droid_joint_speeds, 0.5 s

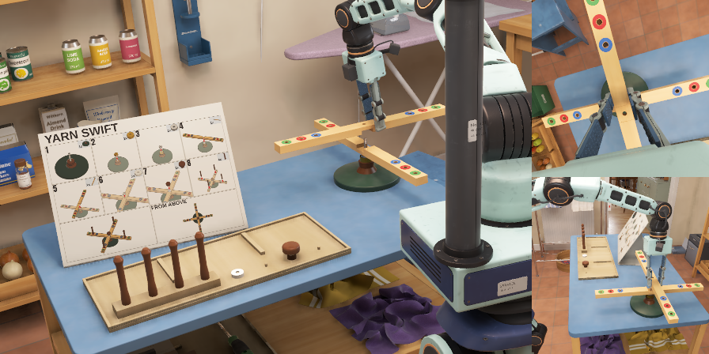R joints 12 62 32 52 -39 72 -83, 706 -29 971, 4 -16 -99, -98 -18 -1, 31. Torso joints 410. Camera -1073 648 1677, 89 -19 -40, -25 -96 -9

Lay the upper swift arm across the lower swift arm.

[-0.02, 0.07, 0.01, 0.01, -0.11, -0.03, 0.08, 1.00, 0.002]
